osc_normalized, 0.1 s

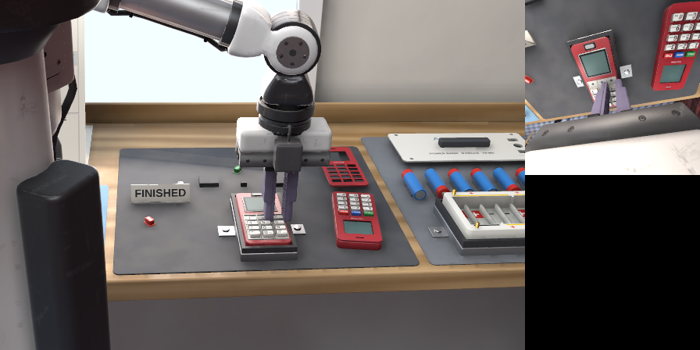R 691 -59 38, 0 0 -100, 54 -84 0, 12. Base. Camera -142 -391 554, 82 35 -46, 42 -91 5

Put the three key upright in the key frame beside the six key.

[0.000, 0.000, 0.000, 0.000, 0.000, 0.000, 0.51, 0.000, 0.000, 0.000]
